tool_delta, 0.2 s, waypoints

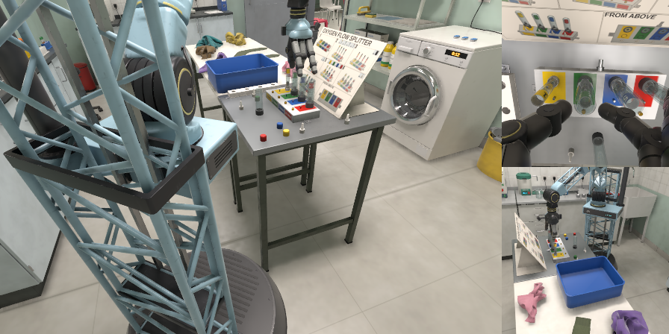R 171 323 1141, 0 100 -1, 31 -1 -95, 33, tips 0 -29 175, 30 107 171, 0 27 178, -30 102 173. Base. Camera 1290, -3 60 80, 100 5 0

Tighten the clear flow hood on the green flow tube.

R500499500500500450505t500498500i500511492m500502500r500516489 B500500500
